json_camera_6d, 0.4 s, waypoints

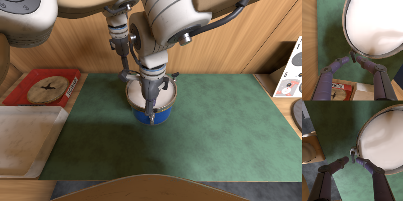R 3 22 396, 0 60 80, 22 -78 58, 17, tips 0 -17 146, 0 16 146. L -103 -127 504, -1 59 80, 24 78 -58, 16, tips 0 17 146, 0 -16 146. Base. Head 0 53. Camera 527, 0 -59 -80
{"right": {"position": [0.003, 0.022, 0.396], "rotation": [-0.977, -0.172, 0.129, 0.215, -0.784, 0.582], "gripper": 0.017, "thumb": [0.000, -0.017, 0.146], "index": [0.000, 0.016, 0.146]}, "left": {"position": [-0.103, -0.127, 0.504], "rotation": [0.970, -0.194, 0.149, 0.245, 0.781, -0.575], "gripper": 0.016, "thumb": [0.000, 0.017, 0.146], "index": [0.000, -0.016, 0.146]}, "base": [0.000, 0.000, 0.000], "head": [0.002, 0.930]}

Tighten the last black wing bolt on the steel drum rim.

{"right": {"position": [0.003, 0.032, 0.409], "rotation": [-0.998, -0.046, 0.036, 0.058, -0.801, 0.596], "gripper": 0.017, "thumb": [0.000, -0.017, 0.146], "index": [0.000, 0.015, 0.146]}, "left": {"position": [-0.103, -0.116, 0.518], "rotation": [0.916, -0.322, 0.241, 0.402, 0.741, -0.538], "gripper": 0.017, "thumb": [0.000, 0.016, 0.146], "index": [0.000, -0.016, 0.147]}, "base": [0.000, 0.000, 0.000], "head": [0.004, 0.930]}
